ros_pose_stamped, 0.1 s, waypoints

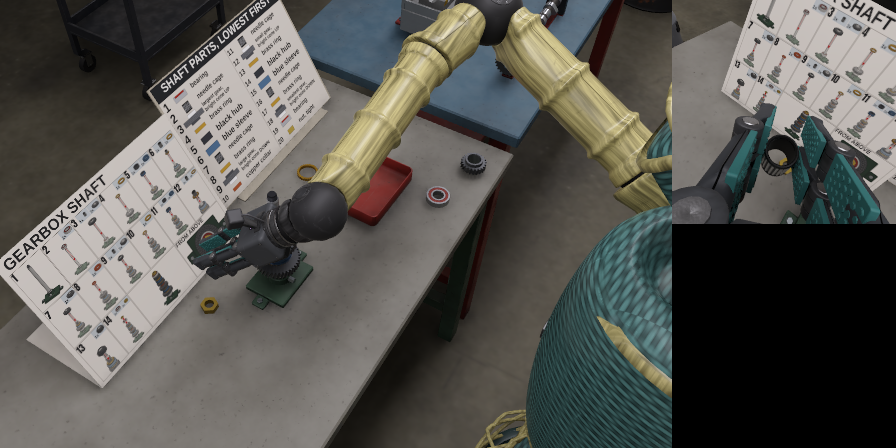R 679 303 235, 66 40 -64, 51 -86 0, 27. Base. Camera 48 746 1223, 41 -49 -77, -77 -64 0
pose: {position: {x: 0.6786, y: 0.3028, z: 0.2353}, orientation: {x: -0.873, y: -0.242, z: -0.409, w: 0.114}}
gripper: {position: 0.0267}
base: {forward: 0.0000, left: 0.0000, turn_left: 0.000}

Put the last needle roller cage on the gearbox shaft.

pose: {position: {x: 0.6871, y: 0.1856, z: 0.3024}, orientation: {x: -0.874, y: -0.241, z: -0.407, w: 0.112}}
gripper: {position: 0.0139}
base: {forward: 0.0000, left: 0.0001, turn_left: 0.000}
